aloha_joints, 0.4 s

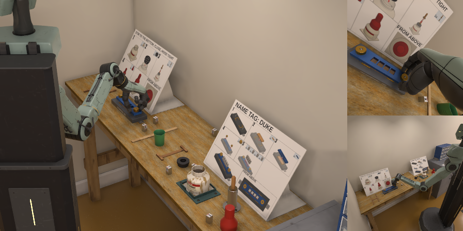R joints 19 29 84 -24 -83 38, 688 -278 59, 0 -1 -100, 49 -87 1, 36, tips 18 28 148, 30 83 150, 8 82 149, -14 50 72. Torso joints 595. Base. Camera -1560 -458 1366, 86 0 -52, 0 -100 0
[0.328, 0.505, 1.460, -0.417, -1.457, 0.665, 0.31, 0.018, 0.028, 0.148, 0.030, 0.083, 0.150, 0.008, 0.082, 0.149, -0.014, 0.050, 0.072, 0.595, 0.000, 0.000, 0.000]

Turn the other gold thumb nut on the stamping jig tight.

[0.331, 0.505, 1.460, -0.412, -1.458, 0.658, 0.30, 0.019, 0.030, 0.149, 0.031, 0.083, 0.150, 0.008, 0.083, 0.150, -0.014, 0.048, 0.079, 0.595, 0.000, 0.000, 0.000]
